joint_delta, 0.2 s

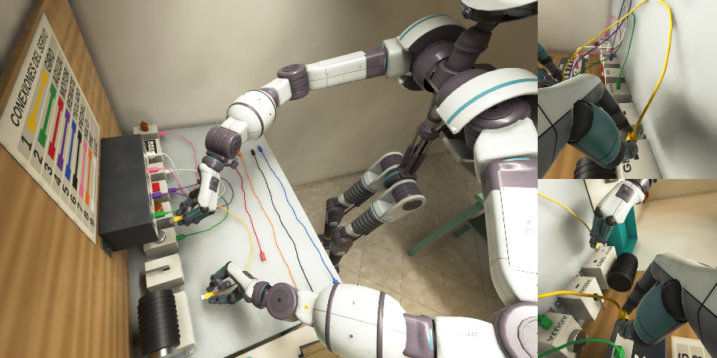R joints 77 5 -79 69 71 -29 -68, 804 319 209, 71 28 -65, -33 94 4, 1, tips 21 42 153, 24 73 155, 9 55 79. L joints 56 74 -78 93 1 2 12, 696 494 73, 72 25 -64, -36 93 -4, 2, tips 21 -41 153, 24 -72 156, 9 -56 79. Torso joints 554. Base. Camera 647 699 869, -12 -64 -76, -99 2 14

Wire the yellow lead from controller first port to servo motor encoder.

R503474508439567504418499t503512497i502487496m500500500 L521472478447495533501498t502493498i501507498m500500500 B500500500
